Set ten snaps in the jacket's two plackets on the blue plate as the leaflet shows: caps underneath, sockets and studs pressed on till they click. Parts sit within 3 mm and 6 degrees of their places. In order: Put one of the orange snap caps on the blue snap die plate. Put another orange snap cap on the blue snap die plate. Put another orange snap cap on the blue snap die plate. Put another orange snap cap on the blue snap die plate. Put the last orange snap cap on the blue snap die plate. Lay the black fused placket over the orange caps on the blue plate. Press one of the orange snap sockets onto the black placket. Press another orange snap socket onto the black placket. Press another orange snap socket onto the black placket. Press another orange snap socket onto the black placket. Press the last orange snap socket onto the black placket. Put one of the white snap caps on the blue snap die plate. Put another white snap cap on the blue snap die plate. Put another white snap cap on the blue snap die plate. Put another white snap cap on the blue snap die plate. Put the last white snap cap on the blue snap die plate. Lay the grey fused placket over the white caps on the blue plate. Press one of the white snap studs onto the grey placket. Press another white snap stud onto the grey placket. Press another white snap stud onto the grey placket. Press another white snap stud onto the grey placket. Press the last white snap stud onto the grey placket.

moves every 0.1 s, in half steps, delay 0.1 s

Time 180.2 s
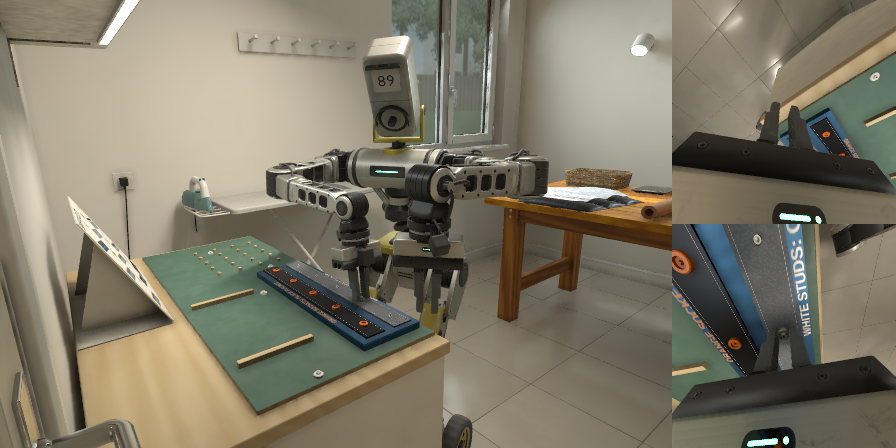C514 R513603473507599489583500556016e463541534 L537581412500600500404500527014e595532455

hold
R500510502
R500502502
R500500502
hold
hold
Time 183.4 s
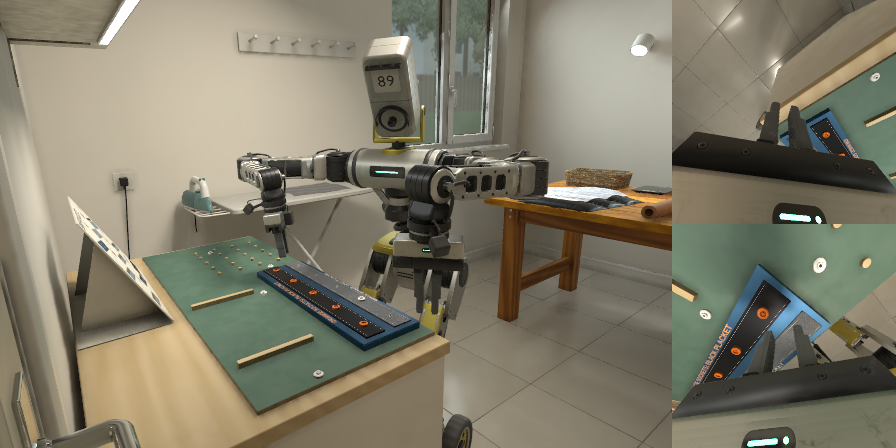C514 R460593534513599499506500600027e429538602 L537581412500600500404500527014e595532455

R444518563502470500500
R455532552500472500500
R471536534500476502500
R485530515500482502500
R496518504502490500500
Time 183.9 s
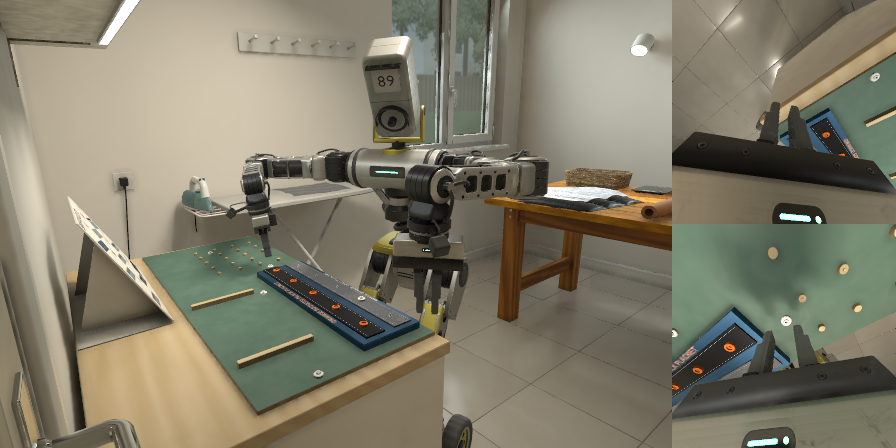C514 R447599549512599502480501598027e432540619 L537581412500600500404500527014e595532455

hold
hold
R500500500
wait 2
R508518501
R514534501
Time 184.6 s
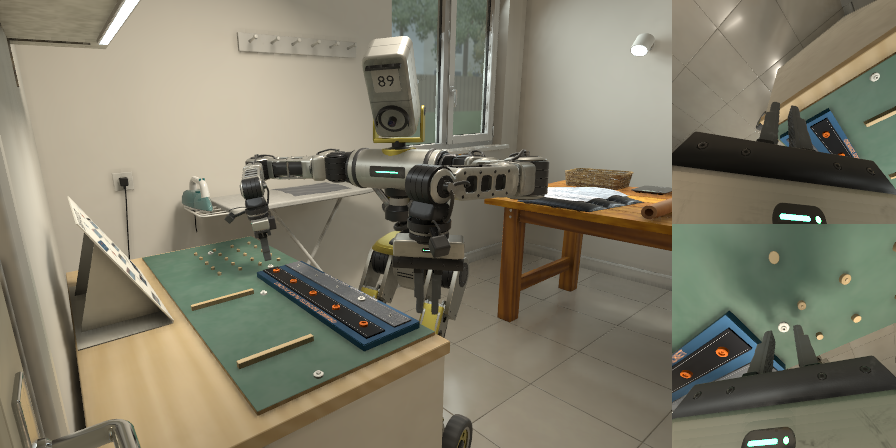C514 R446601549512599503476500597027e432540619 L537581412500600500404500527014e595532455

R510534501
R502524502
R500514500
hold
R500500500
